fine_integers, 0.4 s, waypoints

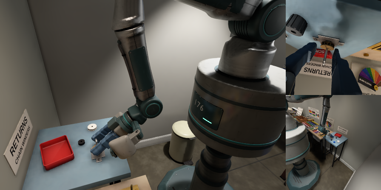R 552 -70 37, 76 -7 -64, 14 99 6, 49. Base. Camera 580 373 496, -36 -80 -49, -92 40 3
55197,-6972,3709,1940,22633,-32,4865,0,0,0

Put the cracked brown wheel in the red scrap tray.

55369,-7148,3338,1936,22651,-27,4865,103,-10,2
